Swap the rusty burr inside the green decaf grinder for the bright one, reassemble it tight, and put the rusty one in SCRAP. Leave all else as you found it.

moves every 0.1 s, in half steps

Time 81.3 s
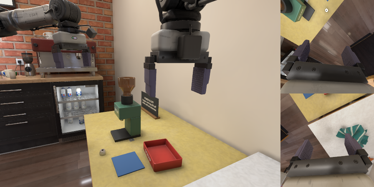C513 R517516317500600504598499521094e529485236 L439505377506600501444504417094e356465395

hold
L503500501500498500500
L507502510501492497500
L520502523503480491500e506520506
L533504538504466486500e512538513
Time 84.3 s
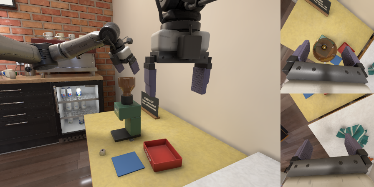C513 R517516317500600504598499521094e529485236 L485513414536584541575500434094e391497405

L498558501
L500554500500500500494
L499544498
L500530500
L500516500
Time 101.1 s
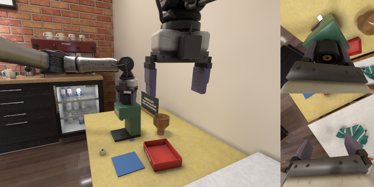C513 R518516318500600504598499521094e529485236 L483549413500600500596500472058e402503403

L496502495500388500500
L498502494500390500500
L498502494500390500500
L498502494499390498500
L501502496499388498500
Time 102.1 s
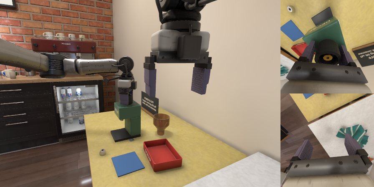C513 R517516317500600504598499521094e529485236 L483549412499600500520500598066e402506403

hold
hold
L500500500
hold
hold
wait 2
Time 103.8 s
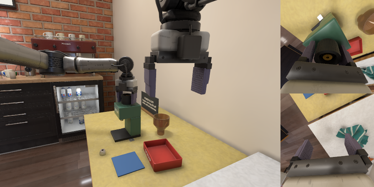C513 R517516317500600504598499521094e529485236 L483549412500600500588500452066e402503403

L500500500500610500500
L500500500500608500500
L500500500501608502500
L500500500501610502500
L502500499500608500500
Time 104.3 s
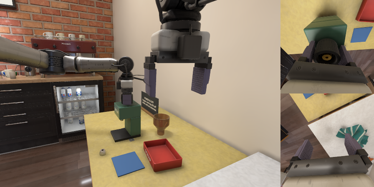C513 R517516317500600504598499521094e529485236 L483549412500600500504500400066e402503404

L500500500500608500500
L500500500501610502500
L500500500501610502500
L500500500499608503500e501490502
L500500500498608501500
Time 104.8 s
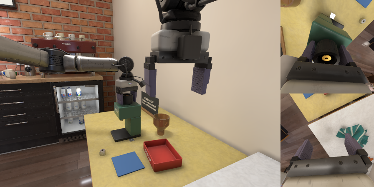C513 R517516317500600504598499521094e529485236 L483549412500600500417500444066e402501404

L500500500500608500500
L498500501500608500500
L500500500500610500500
L500500500501602502500
L500500500501564502500
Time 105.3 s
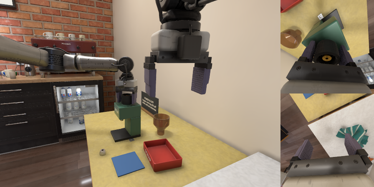C513 R517516317500600504598499521094e529485236 L483549412500600500407500536066e402500404

L500500500500524500500
L500500500
L500500500500498500460
L500500500500498500460
L500500500500500500460
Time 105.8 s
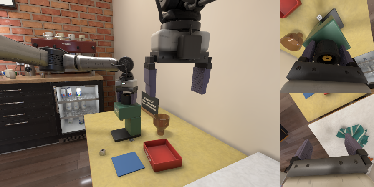C513 R517516317500600504598499521094e529485236 L483549412500600500408500540066e402500404

hold
hold
L500500500500500500460
L500500500500500500490
L500500500500500500490
L500500500500500500490
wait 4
L500494500500484500500
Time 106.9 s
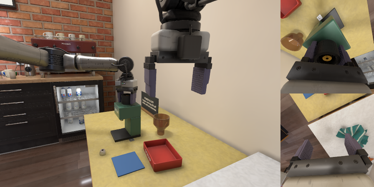C513 R517516317500600504598499521094e529485236 L483549412500600500408500540058e402500404

L500488500500462500500
L500486500500430500500
L500486500500404500500
L500486500499392498500
L498486501499388498500
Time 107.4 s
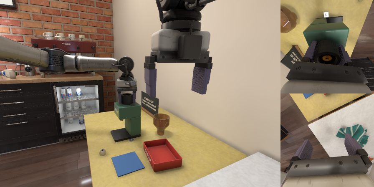C513 R518516317500600504598499521094e529485236 L483549412500600500404500473058e402501404

L498488501499388498500e498496501
L498488501499388498500e496492501
L498488501501388497500
L496488499501388497500
L496488499501390497500
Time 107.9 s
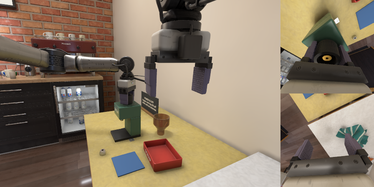C513 R518516317500600504598499521094e529485236 L483549412500600500474499403058e402501404

L496488499502388499500
L495488497502388499500
L495488497502388499500
L495488497502388499500
L497488497502390499500
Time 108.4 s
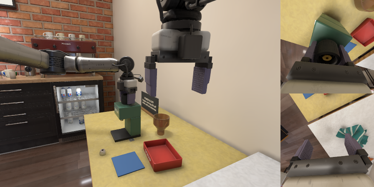C513 R518515317500600504598499521094e529485236 L483549413500600499570500429058e402503403

L496488495502390499500
L496488495502388499500
L496488495502388499500e496496501
L498488494502388499500e496494501
L498488494502390499500
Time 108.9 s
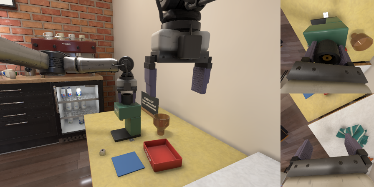C513 R518516317500600504598499521094e529485236 L483549413500600499597500524058e402504403

L498490494502390499500
L501490496502388499500
L501490496502396499500
L499498498500436500500
L500500500500476500500
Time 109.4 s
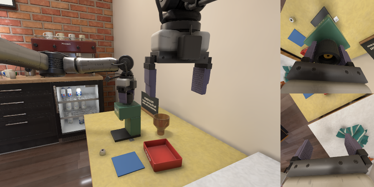C513 R517516317500600504598499521094e529485236 L483548412500600500542500591058e402505403

hold
hold
L500482500
L500464500
L501450502
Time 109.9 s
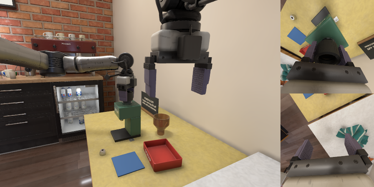C513 R517516317500600504598499521094e529485236 L483544412500600500540500591058e402504403

L499446504
L493450519500502500500
L487464538
L478488562500504500500
L471514581500506500500
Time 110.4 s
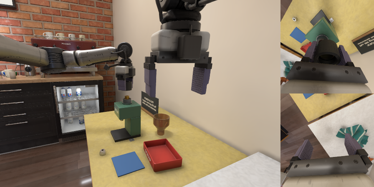C513 R517516317500600504598499521094e529485236 L480534420500600500542500591058e401500404

L470542583500508500500
L475564573500508500500
L480582557501508502500
L484592543503508501500
L487596538502506499500
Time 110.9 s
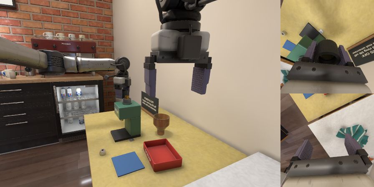C513 R517516317500600504598499521094e529485236 L474552438500600500549500587058e400504403

L486598536500506500500
L488598535500508500500
L490596535502508499500
L491596530502506499500
L491592526502506499500
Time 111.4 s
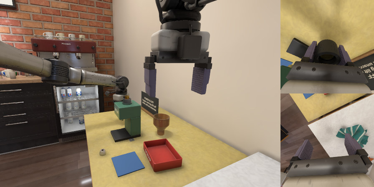C513 R517516317500600504598499521094e529485236 L471578448500600500554500584058e407513400

L495578516
L498560507500502500500
L500544500
L502528499500500500516
L500514500
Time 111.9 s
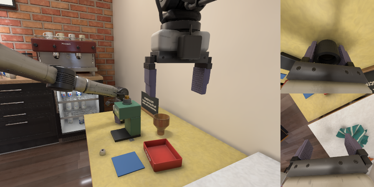C513 R517516317500600504598499521094e529485236 L470593450500600500556500583058e414520396

hold
hold
hold
hold
hold
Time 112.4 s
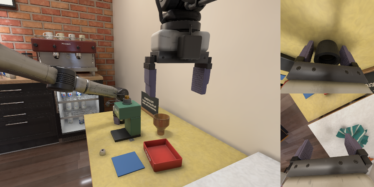C513 R517516317500600504598499521094e529485236 L470593450500600500556500583074e414520396

hold
L500478500
L500456500500500500483
L501436502
L501424497
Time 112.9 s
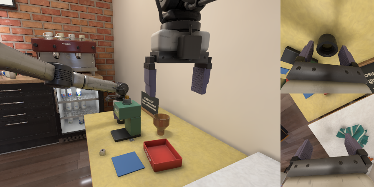C513 R517516317500600504598499521094e529485236 L470583450500600500556500583074e410516398

L505416484
L509414470500502500500
L512422465501506502500
L512434465501514504500
L512450471504524505500
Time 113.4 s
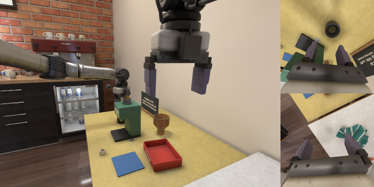C513 R517516317500600504598499521094e529485236 L473562442499600502562499579057e402508402

L508462479507532508500
L505470482507536508500
L505470484507536508500
L505470484509536508500
L507468483508536506500
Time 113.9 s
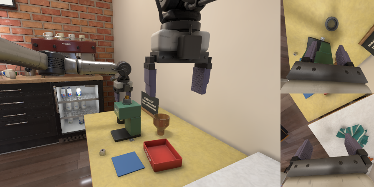C513 R517516317500600504598499521094e529485236 L474554437494599511584499554057e401504403

L507468483508536506500
L506470486510536505500
L506470486510536505500
L507468483509536503500
L509468482509536503500
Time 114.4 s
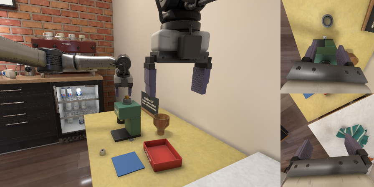C513 R517516317500600504598499521094e529485236 L476545432495597522598500522057e399501404

L508468485511534503500
L508470485511536501500e487478504
L507470483511536501500e484482503
L510470480510536499500e488488502
L512472477510536499500
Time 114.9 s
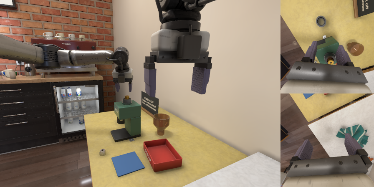C513 R517516317500600504598499521094e529485236 L479537427504594532599500488057e396497405

L513476475512536498500
L512480473512536498500
L514486470510536497500
L515488468509536495500
L514494466509536495500
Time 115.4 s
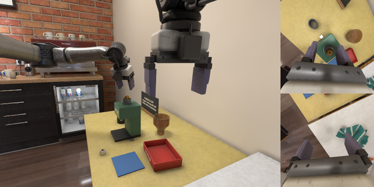C513 R517516317500600504598499521094e529485236 L482532419519590538589500455057e392495405

L515500468509536495500
L513514475509534495500
L511532482507532496500
L505550490505520496500
L501556497501508497460
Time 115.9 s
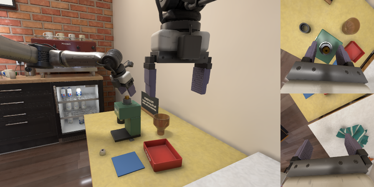C513 R517516317500600504598499521094e529485236 L485540414533587538575500434057e389496405

L500550500499502498460
L500536500500500500460
L500518500
L500506500500500500460
L500500500500500500460
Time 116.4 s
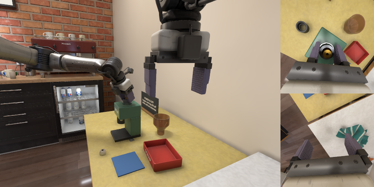C513 R517516317500600504598499521094e529485236 L485546414533587537575500434040e388499404

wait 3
L500482500
L500464500
L500448500
L499444503
L492442507500498500500
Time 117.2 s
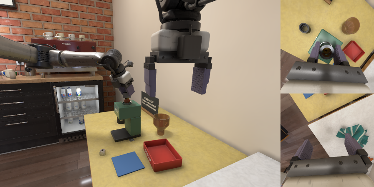C513 R517516317500600504598499521094e529485236 L485537414533587537575500434040e388496405

L479448513500496500500
L453470530500492500500
L428500546500490500500
L420530552500488500500
L423552549500486500500
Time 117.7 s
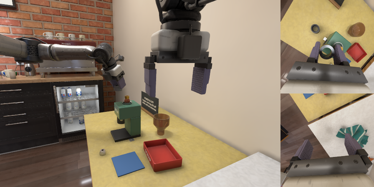C513 R517516317500600504598499521094e529485236 L471533423530587540580500439040e375490404

L437572541500486500500
L450588533500486500500
L458596526500488500500
L461600523500488500500
L463598522500486500500
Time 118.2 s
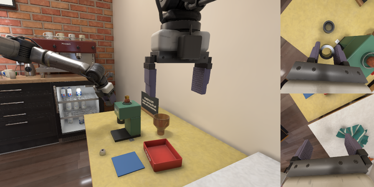C513 R517516317500600504598499521094e529485236 L457556433525587543587500450040e369489402

L465598522500486500500
L467598521500488500500
L470596518500488500500
L483580512500492500500
L493564504e521526502
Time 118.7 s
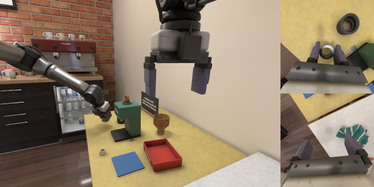C513 R517516317500600504598499521094e529485236 L449582438520587545592500460040e373497402

L498546501e520516502
L500528500500500500516
L500512500
hold
hold
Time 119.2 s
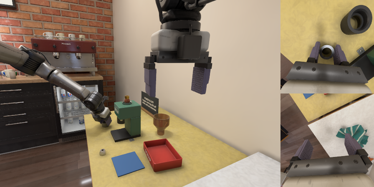C513 R517516317500600504598499521094e529485236 L449589438520587546592500460041e376500402

hold
L500500500
hold
hold
L500480500500500500479
L500458500
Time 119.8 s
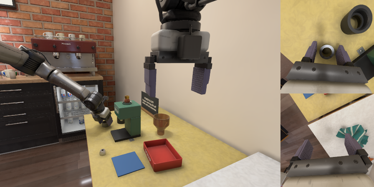C513 R517516317500600504598499521094e529485236 L449588438520587545592500460056e375499402

L502438499496508501500
L505430496493518504500
L510430493491526505500
L515434487489532506500
L517436486490534507500
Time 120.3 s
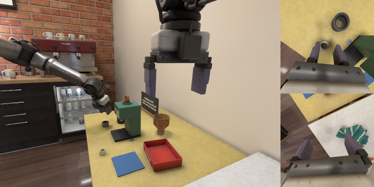C513 R517516317500600504598499521094e529485236 L451570436524590536583500444036e369491402

L517436486488534510500
L517436488488534510500
L515436489490536509500
L515438487491536511500
L516438484491534511500
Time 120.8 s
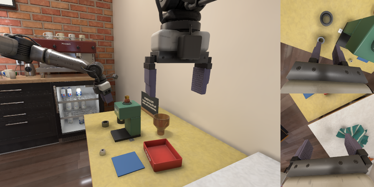C513 R517516317500600504598499521094e529485236 L455552432525595519560500420035e368487402

L522440483493534511500
L526444481493534513500
L533448477493534513500
L542456472495534512500
L547468468496534514500
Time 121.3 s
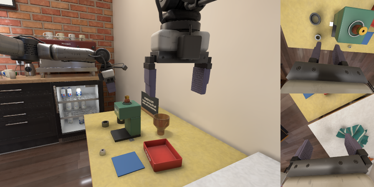C513 R517516317500600504598499521094e529485236 L463537426518598506532500405035e375489404

L550478465497534516500
L553486462498534513500
L555494462498534513500e569514506
L554502464500534515500
L552508467500532513500
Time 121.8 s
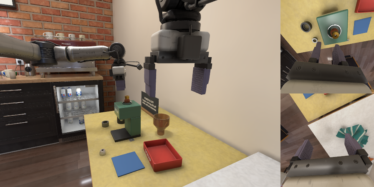C513 R517516317500600504598499521094e529485236 L477534416505600500500500400035e394494405

L540528473499524511500
L524546484500516506465
L508546493
L501534497
L498518501
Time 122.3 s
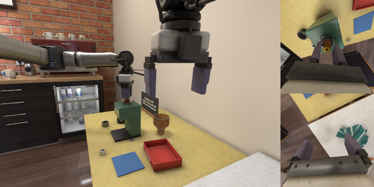C513 R517516317500600504598499521094e529485236 L483544412500600500486500401030e402498404

L500506500
hold
hold
hold
hold
L499500498500458500500
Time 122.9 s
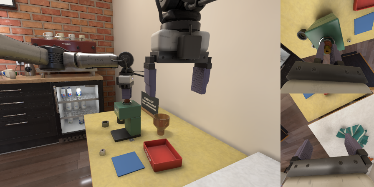C513 R517516317500600504598499521094e529485236 L483544412500600500490500400020e402499404

L499500498500416500500
L499500498500400500500
L499500498500398500500
L499500498500396500500
L500500500500398500500
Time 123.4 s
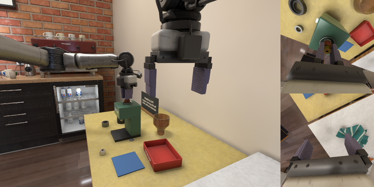C513 R517516317500600504598499521094e529485236 L483544412500600500575500433020e402500404

L500502500499400498500e498498501
L500502500501398497500
L500502500500398500500
L500502500500398500500
L500502500500398500500
